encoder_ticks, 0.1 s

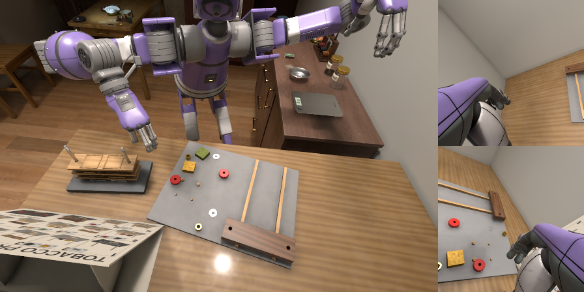R joints 140 93 -84 133 92 -73 23, 406 -293 1000, -1 0 -100, 94 34 0, 62, tips 14 8 124, 24 85 125, 7 86 125, -10 40 66. L joints 160 67 -70 106 96 -110 40, 419 300 1215, 0 0 -100, -100 0 0, 96, tips 15 12 123, 21 -106 124, 4 -106 125, -13 -107 122. Torso joints 333. Base. Camera 837 -228 1438, -61 22 -76, 29 96 4
3641,3107,1089,3563,3090,1218,2307,62,14,8,124,24,85,125,7,86,125,-10,40,66,3868,2805,1256,3253,3138,799,2508,96,15,12,123,21,-106,124,4,-106,125,-13,-107,122,333,0,0,2048

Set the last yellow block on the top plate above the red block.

3610,3077,1072,3565,3106,1273,2237,63,14,8,124,23,85,125,6,86,125,-10,40,65,3867,2805,1256,3253,3138,800,2508,96,15,12,123,21,-106,124,4,-106,125,-13,-107,122,333,0,0,2048
